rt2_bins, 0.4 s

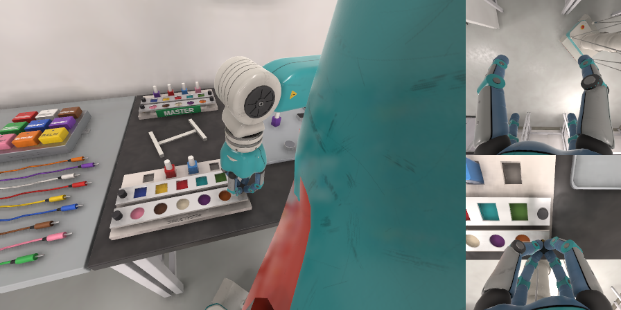R 215 -279 55, 0 -1 -100, -100 2 0, 8, tips 0 -10 123, 11 0 122, 0 12 123, -11 0 123. L 349 442 527, 0 0 -100, 0 -100 0, 126, tips 0 73 123, 73 0 123, 0 -73 123, -73 0 123. Base. Head -60 45. Camera 117 -71 376, 35 -61 -71, -87 -50 0

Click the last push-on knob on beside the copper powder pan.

0 128 128 121 128 128 128 255 128 128 127 128 129 127 129 128 127 128 129 127 128 128 128 128 128 128 0 128 128 128 128 128 128 128 128 128 128 128 128 128 128 128 128 128
